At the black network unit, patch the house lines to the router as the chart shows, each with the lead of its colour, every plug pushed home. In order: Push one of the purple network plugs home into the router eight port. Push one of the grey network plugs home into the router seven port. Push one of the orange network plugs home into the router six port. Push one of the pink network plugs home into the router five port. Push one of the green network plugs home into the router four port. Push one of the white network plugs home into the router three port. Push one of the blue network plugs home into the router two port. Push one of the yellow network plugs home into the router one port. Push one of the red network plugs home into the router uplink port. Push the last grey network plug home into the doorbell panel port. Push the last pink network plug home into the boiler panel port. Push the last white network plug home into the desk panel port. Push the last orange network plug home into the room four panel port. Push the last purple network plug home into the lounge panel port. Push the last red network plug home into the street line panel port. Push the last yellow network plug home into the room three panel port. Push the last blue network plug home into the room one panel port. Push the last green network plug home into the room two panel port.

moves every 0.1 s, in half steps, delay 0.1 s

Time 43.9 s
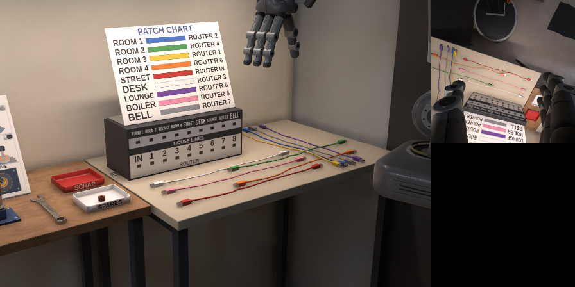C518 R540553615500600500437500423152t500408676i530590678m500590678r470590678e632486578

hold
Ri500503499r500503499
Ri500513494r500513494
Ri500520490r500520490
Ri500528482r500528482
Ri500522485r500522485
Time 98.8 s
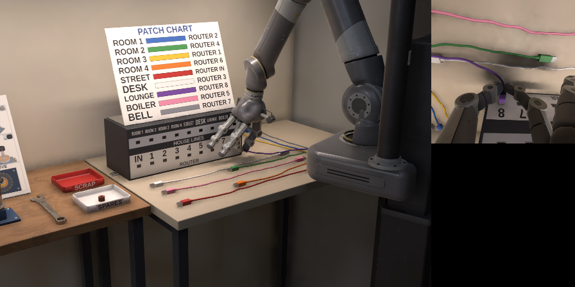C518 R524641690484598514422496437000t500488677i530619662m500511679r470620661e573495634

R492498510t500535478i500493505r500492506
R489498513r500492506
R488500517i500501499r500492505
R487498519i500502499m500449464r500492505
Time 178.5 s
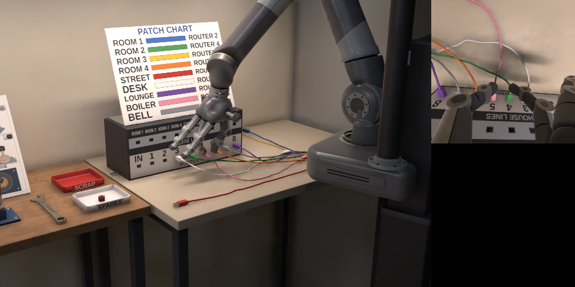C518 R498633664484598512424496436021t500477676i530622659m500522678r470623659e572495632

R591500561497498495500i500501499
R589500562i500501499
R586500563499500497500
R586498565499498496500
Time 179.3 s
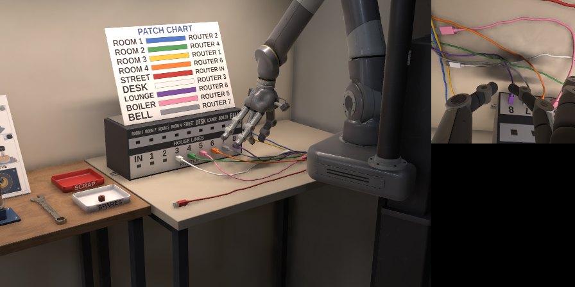C518 R537632691488599510425497434021t500477676i530623658m500521678r470624658e590492635

R573500578
R567500584499498496500
R555498593
R540498600499498497500
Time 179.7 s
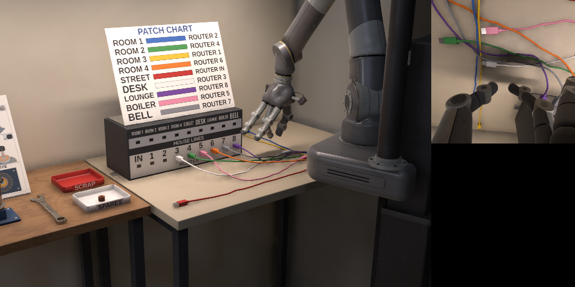C518 R553632709490599508426498432021t500477676i530623658m500521678r470624658e596493641

R520498604
R500496606501500496500
R482496604501500496500
R466496600501498498500
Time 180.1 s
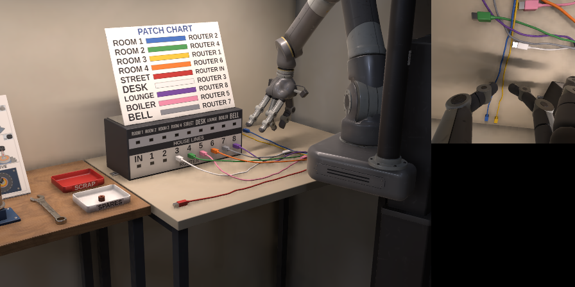C518 R556631732492599507427499432021t500477676i530623658m500521678r470624658e597500655

R456496599501498498500
R452496598501498498500
R449496595501498498500
R447496594501498498500
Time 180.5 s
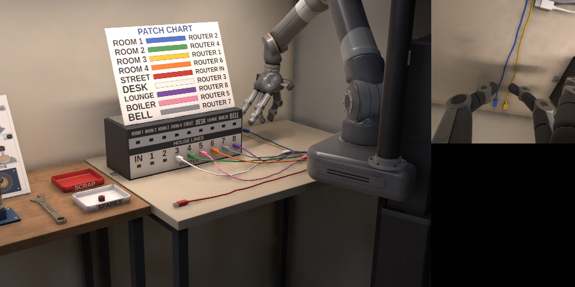C518 R547630754493600506428499430021t500477676i530623658m500521678r470624658e592512671

R445498589
R443502580503500499500
R455518559503500499500
R469536536
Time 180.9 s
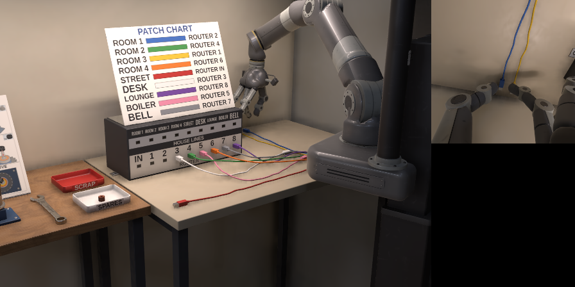C518 R535631773494600505429499430021t500477676i530623658m500521678r470624658e582529684

R485538518
R496530507
R499516502
R500508500
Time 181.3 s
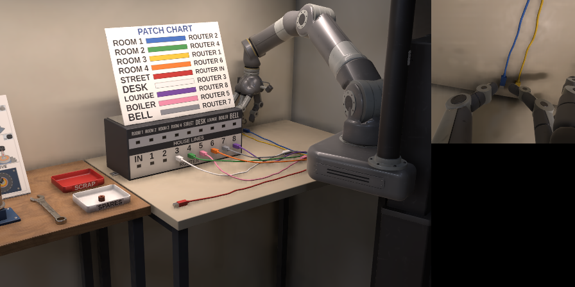C518 R533639776495600505429500430021t500477676i530623658m500521678r470624658e578538688

R500502500
hold
hold
R499514496
R498528493500498500500
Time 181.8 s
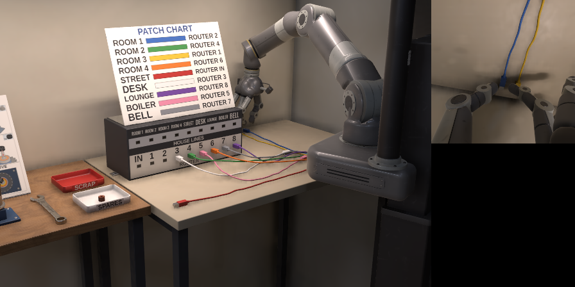C518 R533639776494600506429500430021t500477676i530623658m500521678r470624658e579538688

R499534496
R501532498
R500524500
R500516500
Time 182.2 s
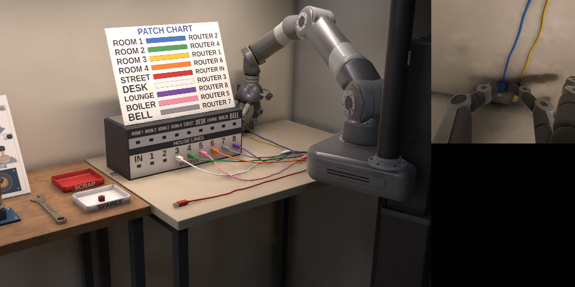C518 R532646775494600506429500429021t500477676i530623658m500521678r470624658e578541689

R500508500
hold
hold
Rt500505500m500494500
hold
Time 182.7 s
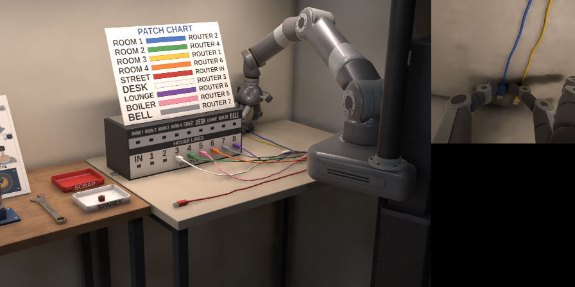C518 R532647775494600506429500429021t500477676i530623658m500521678r470624658e578541690

hold
Rt500505500m500494500
R499506497t500501500m500498500
Rt500504498i500500499m500492497r500499501
Rt500508496i500496503m500486494r500495504
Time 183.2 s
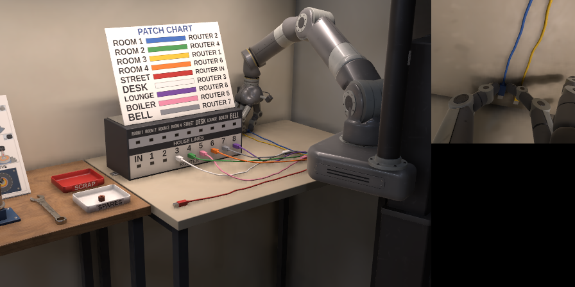C518 R532647775494600506429500429012t500480676i530623658m500516679r470624658e578541690

Rt500512495i500492506m500482492r500491507
R499498497t500511496i500492506m500484493r500492507
R499486497i500495504m500484493r500492506
R500472500t500511496i500498501r500492506
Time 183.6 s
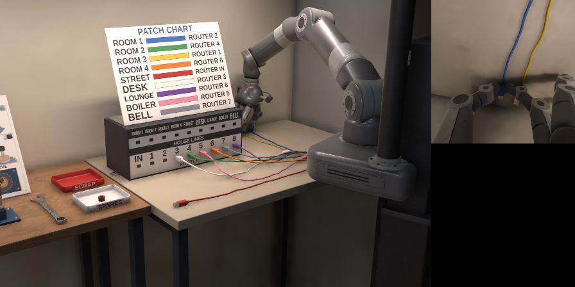C518 R532647775494600506429500429010t500481675i530611668m500514678r470617663e578541690

R502464501r500492505
R500472500i500499500r500492505
R500486500i500496503r500493504
Ri500493504r500492504
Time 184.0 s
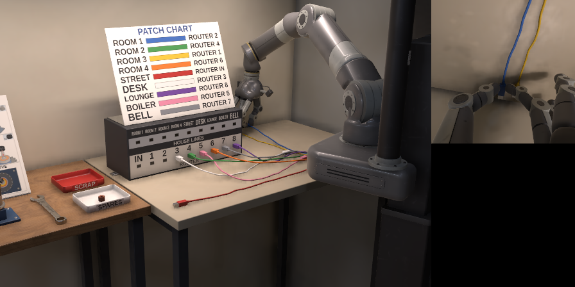C518 R532641775494600506429500429010t500481675i530608670m500514678r470608670e579538688

hold
Ri500499500r500494503
R500490500t500517493i500500499m500474487
R501470498t500524489i500498501m500464480r500497501
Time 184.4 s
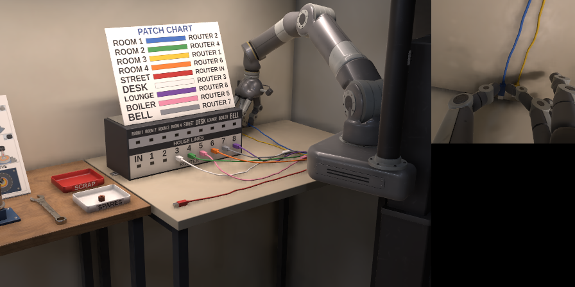C518 R533641775494600506429500429010t500481675i530602673m500514678r470600674e579538688

R504446493t500525488i500496502m500464479r500497501
R509424486i500494503m500464479
R515410480i500496502r500498501
R520404471498502499500i500496501
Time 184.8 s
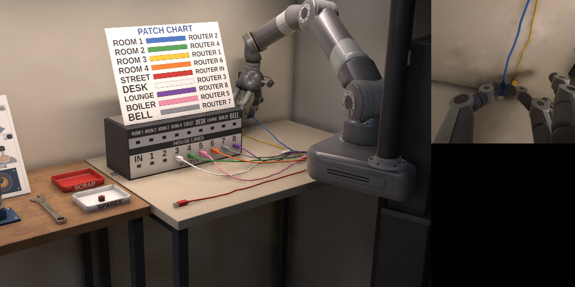C518 R533630774494600506429500429008t500482675i530599674m500514677r470596675e580532685

R526408460
R529416446
R533428433i500499501
R538442420499502497500
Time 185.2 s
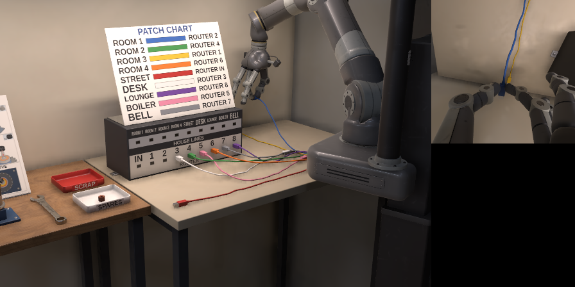C518 R539610765494600506429500430008t500482675i530595676m500514677r470595676e585517675

R537460409
R535472404
R533482401
R534490400
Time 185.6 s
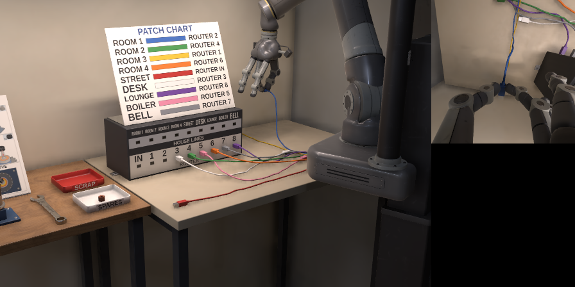C518 R546600746495600507428501430008t500482675i530595677m500514677r470595676e592502657

R527496395
R515502393498502499500
R500508394
R484512397
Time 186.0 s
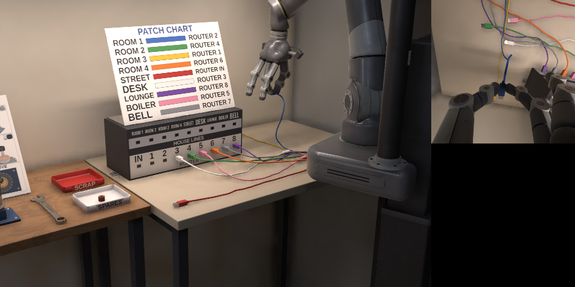C518 R552599723495600507428501431008t500482675i530595677m500514677r470595676e595492637

R470514401
R458518406
R450522411
R442524417
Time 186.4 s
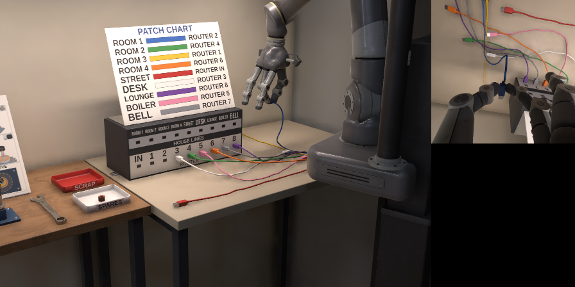C518 R546602701495600507428501431008t500482675i530595677m500514677r470595676e596488622

R433526423500502500500
R428528427
R427530429
R426530433
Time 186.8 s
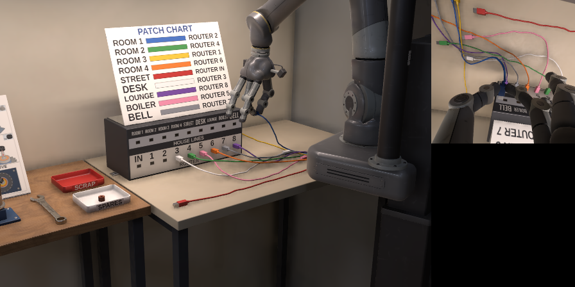C518 R531608684496600507427502432008t500482675i530595677m500514677r470595676e593488619

R425530435
R423532436500500500500
R424534436
R424536438e457518540
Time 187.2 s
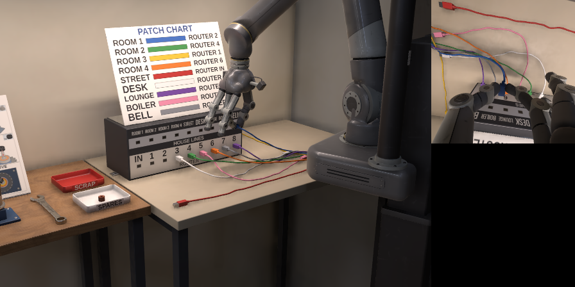C518 R514615669496600507427502432008t500482675i530595677m500514677r470595676e587489624

R423538440
R422540444499502502500
R421546448
R419548452
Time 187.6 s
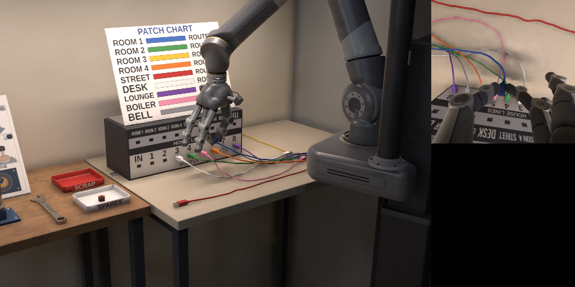C518 R497624656497600507426503432008t500482675i530595677m500514677r470595676e575494633

R418548462
R417548472
R425540485
R437528504
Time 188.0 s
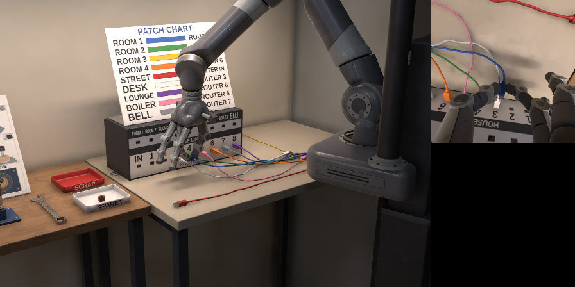C518 R478634647497600507426503433008t500482675i530595677m500514677r470595676e557504639

R454516516
R468508521
R481502519
R489500513
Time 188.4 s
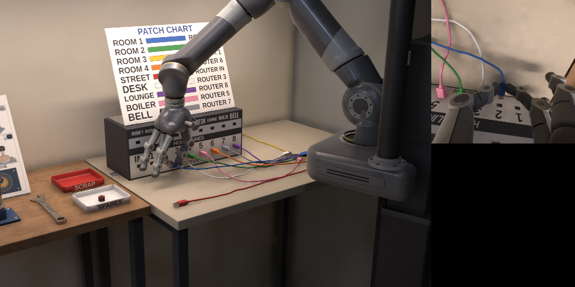C518 R467639650497600507426502433008t500482675i530595677m500514677r470595676e549511642

R495500509
hold
hold
hold
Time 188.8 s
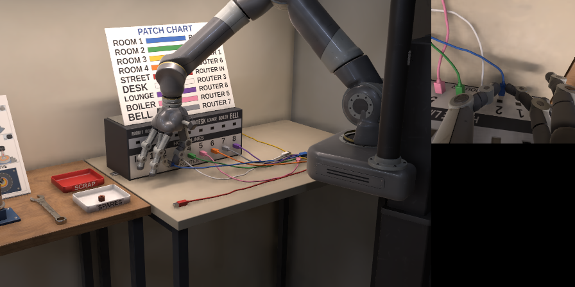C518 R466639652496600507426502432008t500482675i530595677m500514677r470595676e548512643

hold
R501498503502502501500
R501496504
R498498506
R496500507
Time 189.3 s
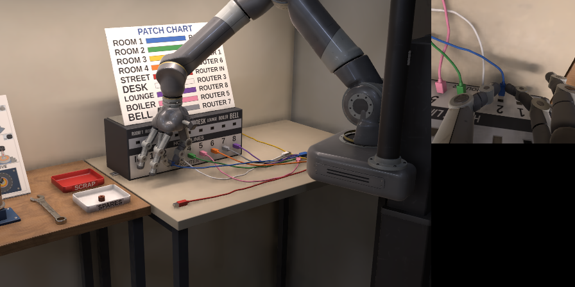C518 R466639652496600508426502433008t500482675i530595677m500514677r470595676e548511642

R496500505
R497500503
R496500505
R496500507502498501500
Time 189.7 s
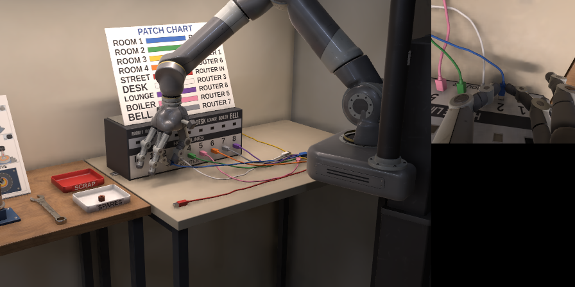C518 R465639653496600508426502433008t500482675i530595677m500514677r470595676e548512643

R496500507
R496500507503496503500
R494500511505494504500
R494500511
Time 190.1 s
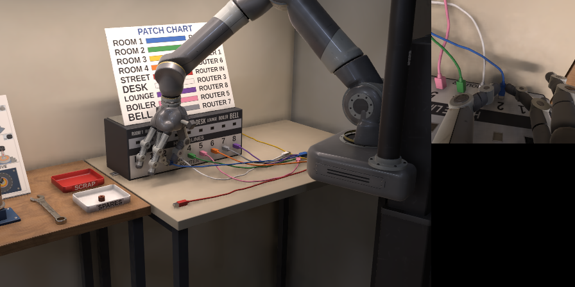C518 R464639654495599509427503432008t500482675i530595677m500514677r470595676e548512643

hold
R496500507
hold
hold
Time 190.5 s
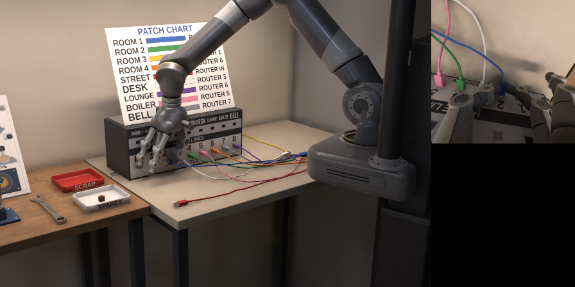C518 R464639655494599510428503431008t500482675i530595677m500514677r470595676e548512642

R499500502500500500500
hold
hold
R499500502
R500500500
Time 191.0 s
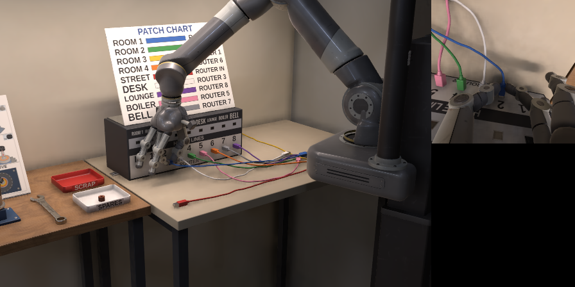C518 R464639655494599510428503431008t500482675i530595677m500514677r470595676e548512642

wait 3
R499500504502500501500t500518492m500474487
R496500505503500503500t500505498m500492497
R496500505503500503500t500499500m500501500
R499502504503500503500t500498500m500502500
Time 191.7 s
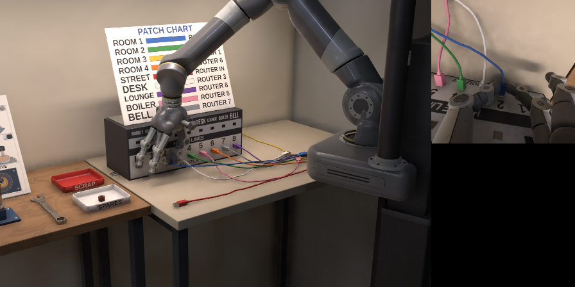C518 R464639655493599512428503430010t500482675i530595677m500514678r470595676e548512642

R504504495504504508500t500497500m500502500
R511506480501510511500
R515506474500512513500
R514506477501510511500t500499500i500530480m500496500r500530481
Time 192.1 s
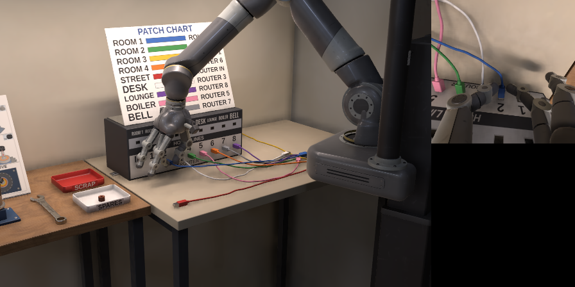C518 R465640653488598513425500434015t500478675i530595677m500517678r470595676e549509640

R509502486500506506500
R504500495m500496500
Rm500495500
R499500502
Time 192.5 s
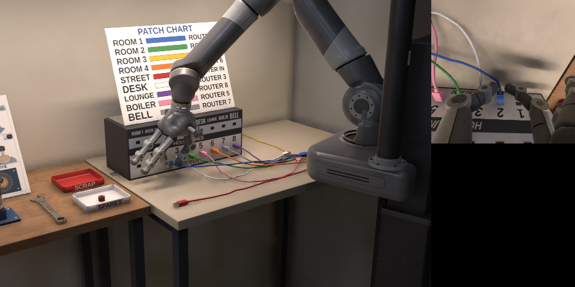C518 R467640650484598514422497437012t500478675i530623658m500513678r470623658e551507637

R499500504m500495500
R499500504m500495500
Rm500499500
Rt500507498i500498502m500490495r500499501
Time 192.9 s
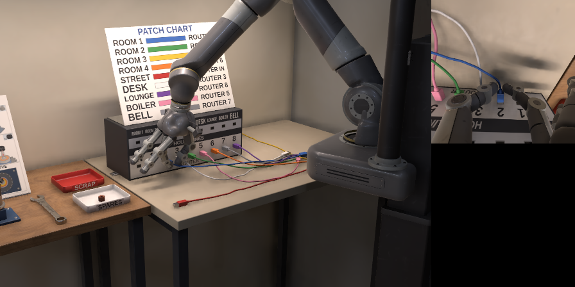C518 R467640651485598514422497437007t500478675i530624657m500508678r470624657e551507637

Rt500502500i500501500m500499500r500500499
Rt500504501
Rm500503502
R496500499t500504501
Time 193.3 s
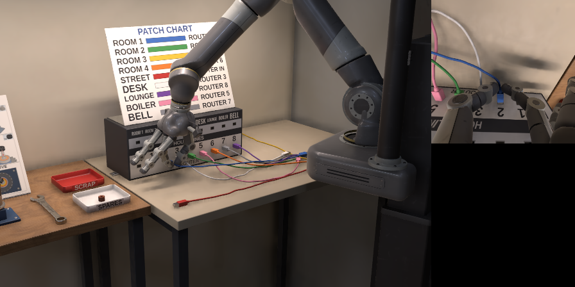C518 R467640651485598514422497437003t500480676i530625657m500506678r470621661e551507637

R494500498t500506500
R492500499t500506500m500501500
R492500499t500507499
R493500502t500513494i500498502m500481491r500504497
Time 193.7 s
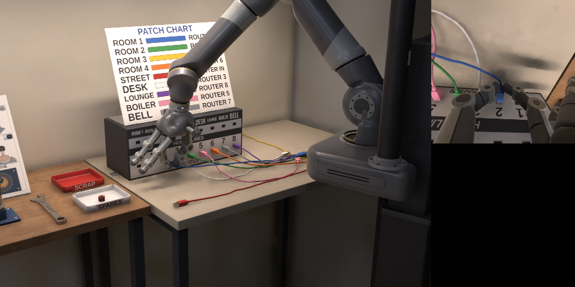C518 R466640650485598514422497437002t500483677i530625657m500509679r470619662e551508637

R492500506t500524487i500494505m500463478r500501500
R490498509t500534479i500493506m500450463r500496503
R488498517t500534480i500492506m500451464r500491507
R487498521i500492506r500491507
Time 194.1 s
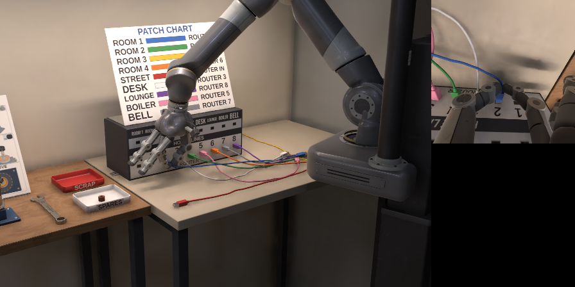C518 R465640650485598514422497437000t500485676i530620661m500507678r470617664e550508638

R483498524t500533481i500492506r500495504
R480498529i500492505
R478498533i500492505r500498501
R483498526i500492505
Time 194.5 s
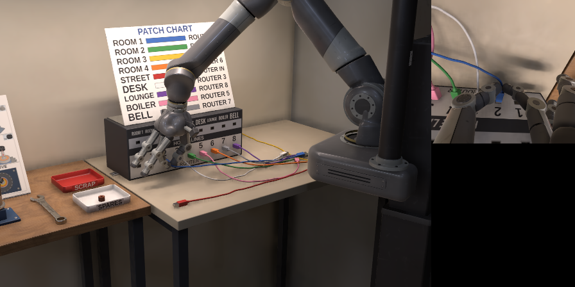C518 R465641651486598513422497437000t500485676i530610668m500508678r470609669e549509639

R491498514i500492505r500498501
R498498506i500492505r500496502
R500498500i500493503r500495503
R500498500r500495503
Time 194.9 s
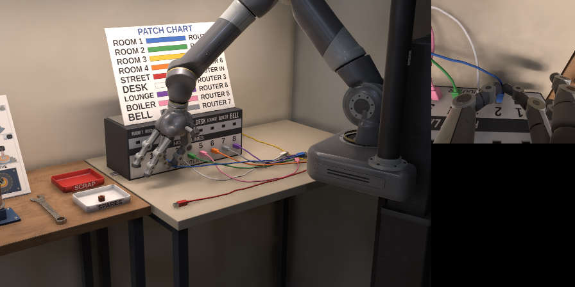C518 R465640650485598514422497437000t500485676i530601674m500507678r470605671e550508638

Ri500497501r500495502
R499500502i500497501r500497501
Rr500498501
Rr500496502
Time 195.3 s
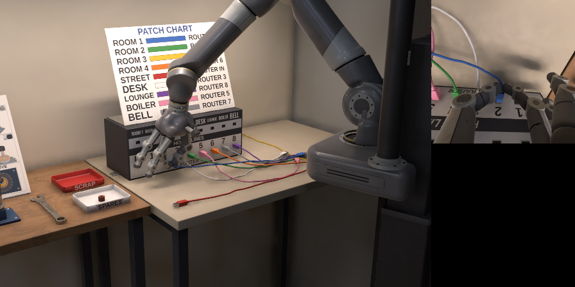C518 R465640650485598514422497437000t500485676i530596675m500507678r470600674e550508637

R500500506
R500500513r500497501
R497500516r500498501
R491500520r500498501
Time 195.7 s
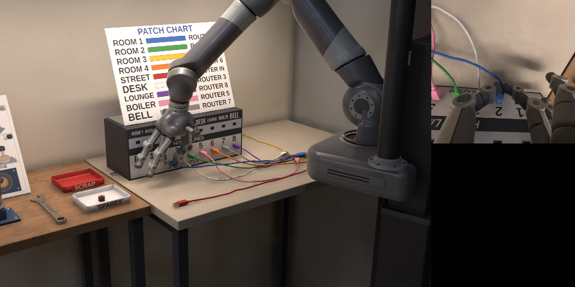C518 R466640651485598514422497437000t500485676i530595676m500507678r470596676e550508638

R488500523
R484498528
R482498534r500499500
R481498532
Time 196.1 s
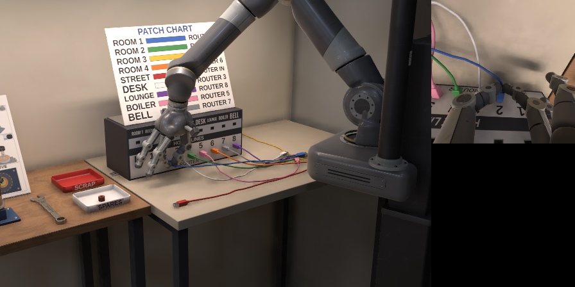C518 R465640652486598513422497437000t500485676i530595676m500507678r470595677e550509639

R478500535
R476500534
R486500523
R497502508
